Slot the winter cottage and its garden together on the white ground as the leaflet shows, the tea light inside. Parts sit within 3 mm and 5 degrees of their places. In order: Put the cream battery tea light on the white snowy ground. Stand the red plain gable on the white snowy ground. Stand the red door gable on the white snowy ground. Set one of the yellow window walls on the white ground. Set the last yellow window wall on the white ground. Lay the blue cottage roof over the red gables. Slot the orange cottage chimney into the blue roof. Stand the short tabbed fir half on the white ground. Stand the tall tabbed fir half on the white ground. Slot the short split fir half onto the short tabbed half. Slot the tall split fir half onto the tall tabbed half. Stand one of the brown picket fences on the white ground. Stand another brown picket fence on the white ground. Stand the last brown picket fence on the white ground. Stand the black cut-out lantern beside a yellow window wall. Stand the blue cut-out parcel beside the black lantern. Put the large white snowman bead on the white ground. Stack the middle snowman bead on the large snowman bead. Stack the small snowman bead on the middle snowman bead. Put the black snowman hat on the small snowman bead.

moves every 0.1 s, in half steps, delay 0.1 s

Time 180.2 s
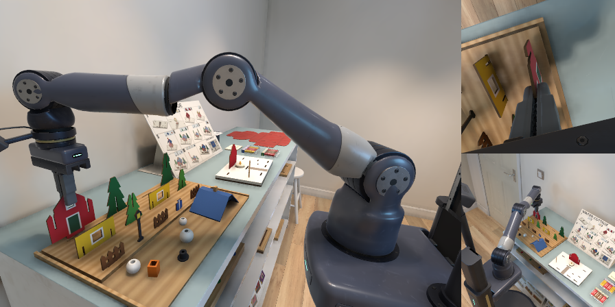C518 R413569356501600501408501540002e497503358

hold
R503498500
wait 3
R503498500
hold
hold
R504482502
R505464503
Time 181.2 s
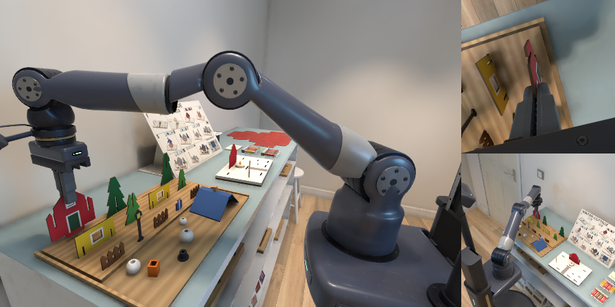C518 R413568356501600501408501540002e497503358

R513448507
R524444514
R539438528500498500500
R555442538
R569448550
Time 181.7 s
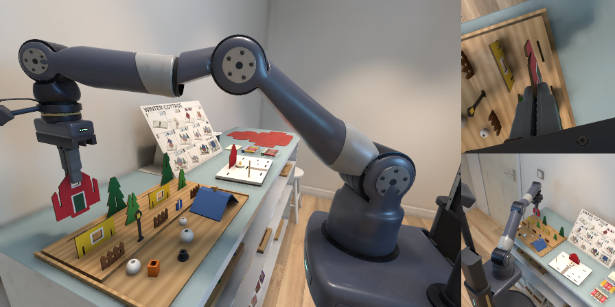C518 R418556359501600501408500539002e503494359

R580458557
R585470563498498501500
R586478565
R585486566
R584490569502500499500
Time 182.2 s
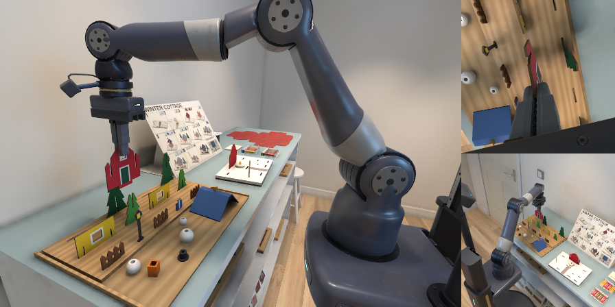C518 R439546374500600500408500538002e523474366

R583494570502498499500
R581498571
R581502574
R578504574
R576506575502498499500
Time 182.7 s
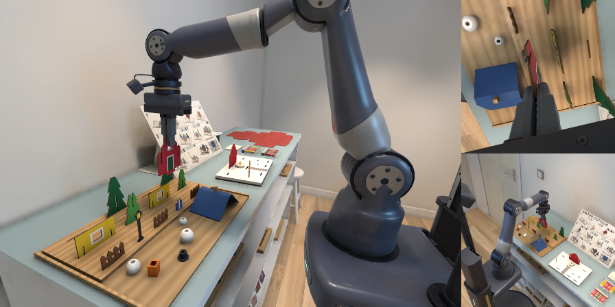C518 R461545392500600500407500537002e540464371

R575508576
R573512577
R573514580500498500500
R570514583
R567516582
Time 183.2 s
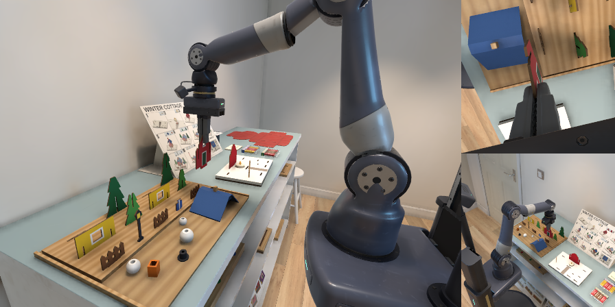C518 R482548413500600500407500536002e552460375

R564518582502498499500
R564522585
R561522587
R558522587
R558526587502498499500
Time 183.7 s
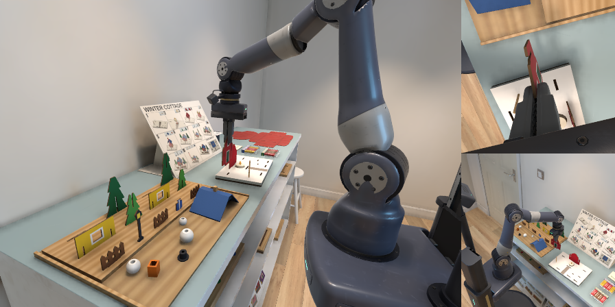C518 R500554436500600499406500535002e555461382

R555528586
R549528586502498499500
R546528581
R537528570
R529524556
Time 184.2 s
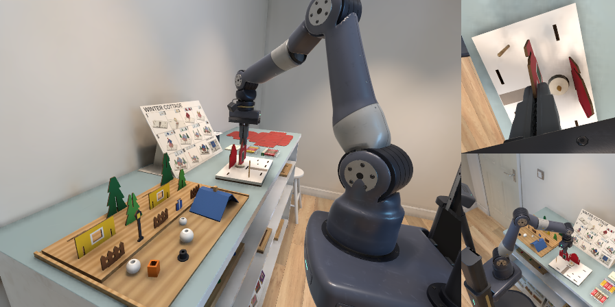C518 R514561459500600499406501533002e555465395

R521522542
R515520529500498500500
R508512514
hold
hold
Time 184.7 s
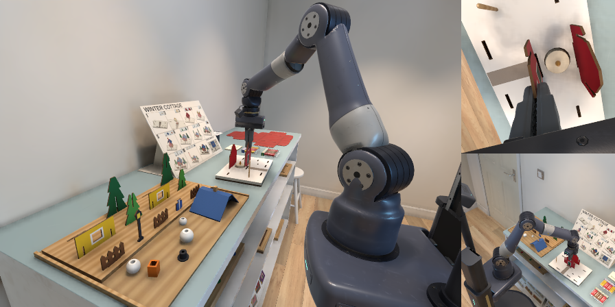C518 R520567469500600499405501532002e554469403

hold
hold
R499498498
R498500497
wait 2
R502498499
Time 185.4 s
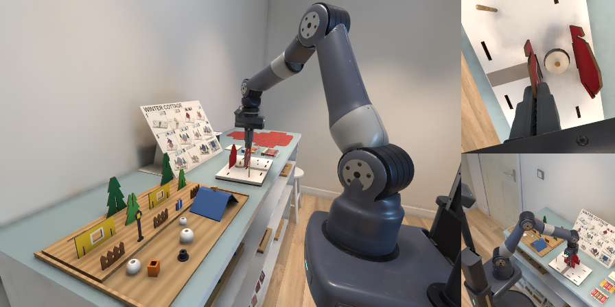C518 R519567469500600499405501532002e554469403

hold
R502502499
R502508499
R503510500
R503510500
R500512500
R499516498
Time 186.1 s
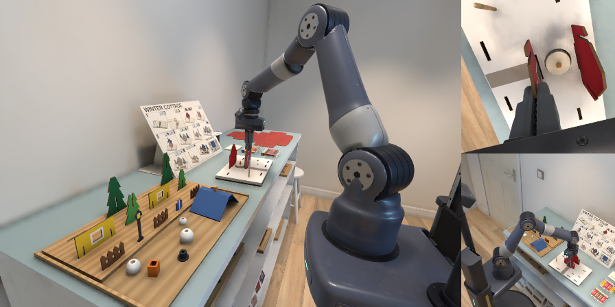C518 R520569469500600499405501532002e554470404

R500514497
hold
hold
hold
hold
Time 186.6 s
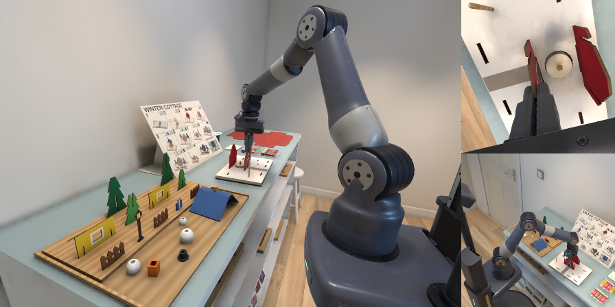C518 R519572469500600500405500532002e554470404

hold
R502500499500500500510
R502500499500500500506
hold
R500500500
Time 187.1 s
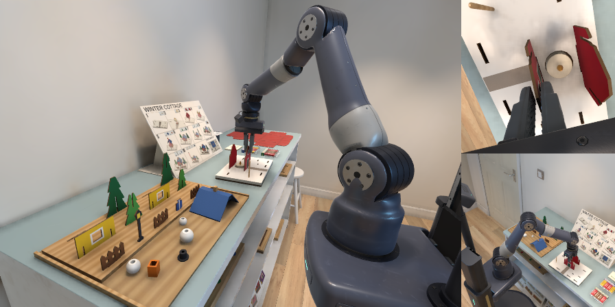C518 R520572469500600500405501532007e554470404

R500496500
R500478500
R500456497
R494444489
R483446475
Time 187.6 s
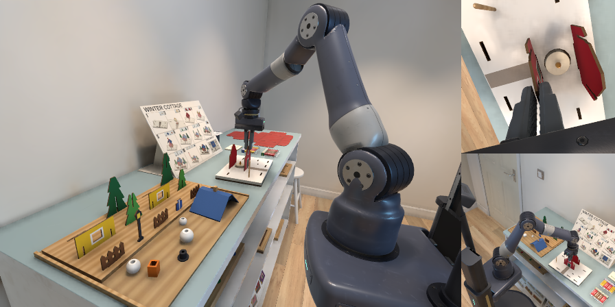C518 R519567469500600500405500532007e554469403

R465460452500502500500
R450476430500502500515
R442488416
R439494413501502502500
R438498414
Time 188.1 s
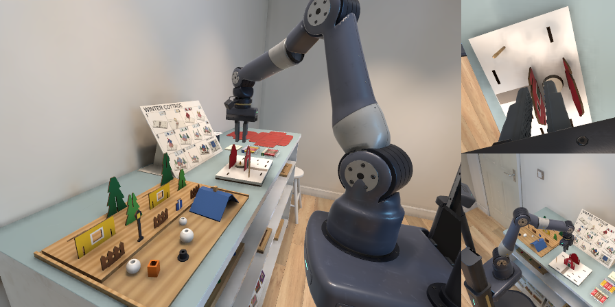C518 R509558455501600500406501533021e554464392

R438500414498502501500
R439502413
R439502413
R438502414498502501500
R438504414
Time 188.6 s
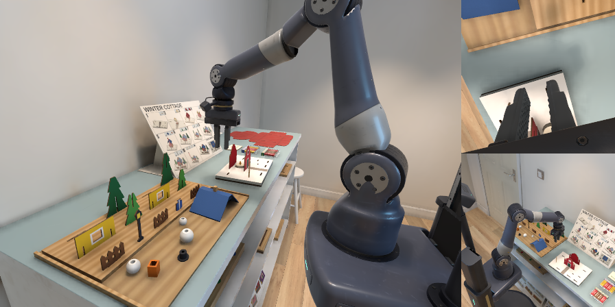C518 R491558431500600501406500535022e550462383

R441506414
R439506413498502501500
R439508416
R438508414
R439508416
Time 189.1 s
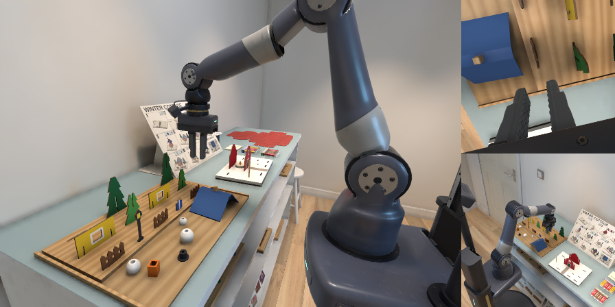C518 R474560408500600500407500536022e543464376

R439510413498502501500
R441510414
R439510416
R440512417500502500500
R441514414
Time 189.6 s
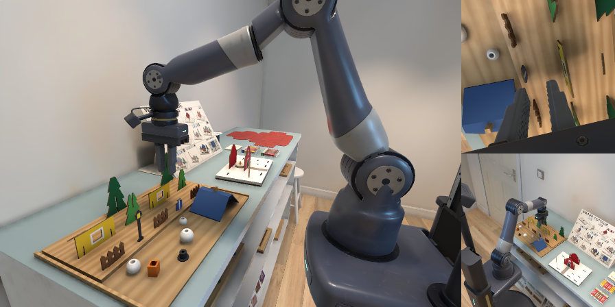C518 R456563385500600500407500537022e531468369

R442516416498502501500
R441516419
R443518420
R448520424500502500500
R457520435
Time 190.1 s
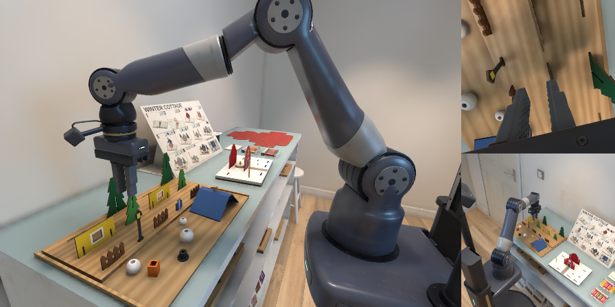C518 R439568362500600500408500539022e518478361

R464520447
R474522464
R484520477
R493510491
hold
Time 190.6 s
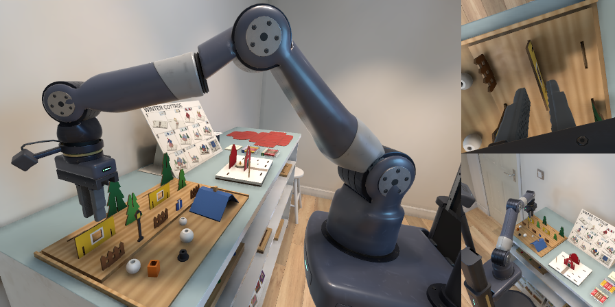C518 R430574349501600501408501540022e509487355

hold
hold
hold
hold
R505498503
hold
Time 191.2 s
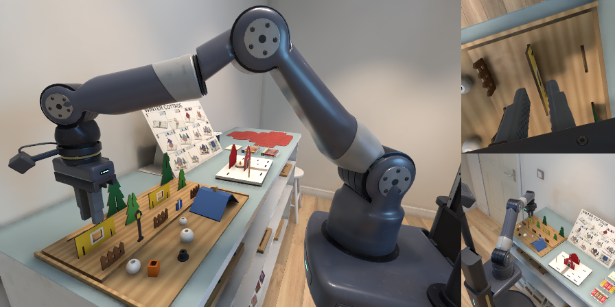C518 R429574349501600501408500540022e509487355

hold
hold
R501514502
R501530502
R502534503
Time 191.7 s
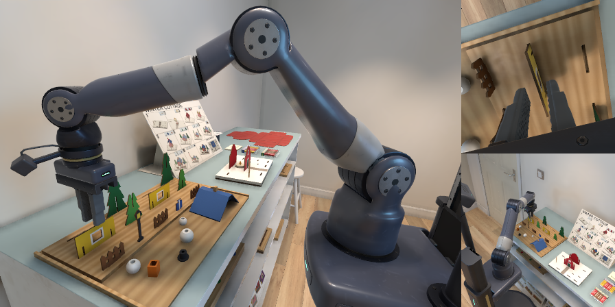C518 R429576349501600501408500540022e508487355

R502528503
R501518502
R503510500
R503504500
hold
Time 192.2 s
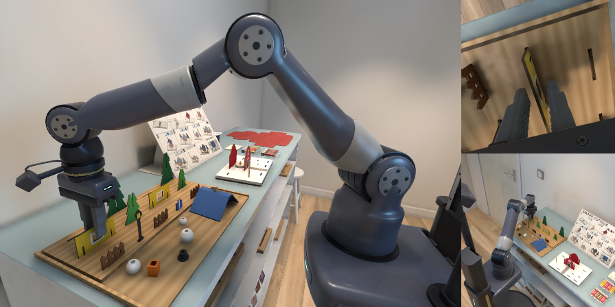C518 R429583349501600501408500540022e506489355

hold
R503498500500500500478
hold
hold
hold
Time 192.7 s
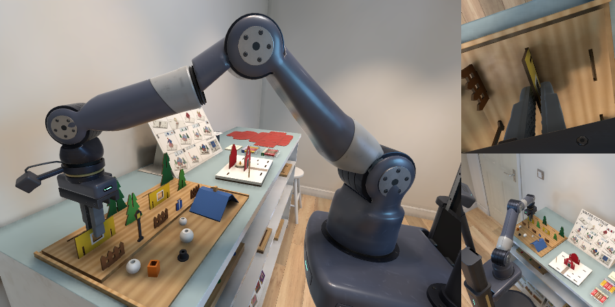C518 R429583349501600501408500540005e506490354

hold
hold
R501496502
R501490502
R502484503
R502478503
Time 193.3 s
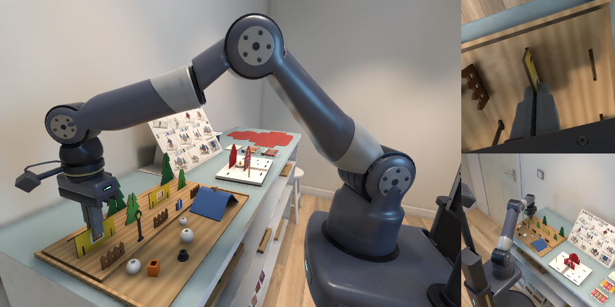C518 R429582349501600501408501540002e506490354

R501478502
hold
R503496500
hold
hold
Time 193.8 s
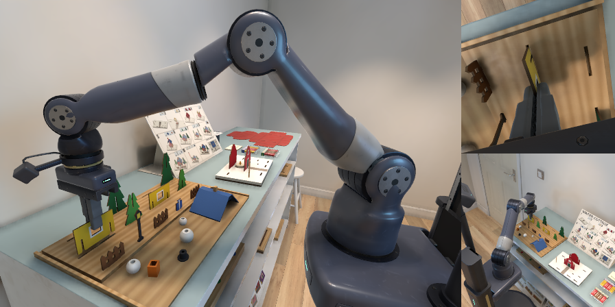C518 R429579349501600501408500540002e507488355

R503480500
R504460502
R504442505
R509434511499496498500
R521430530500488500500
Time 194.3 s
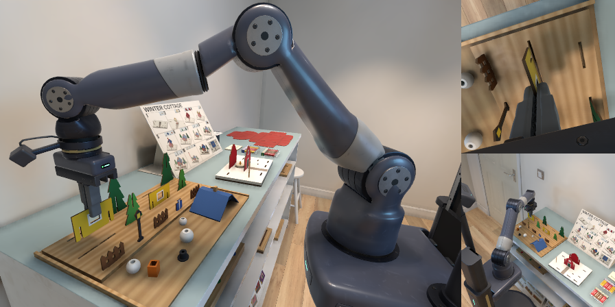C518 R430570350501600501408500539002e510486355

R535430551500480500500
R550442570500472500500
R557454582500468500500
R562466589500464500500
R563474590500464500500
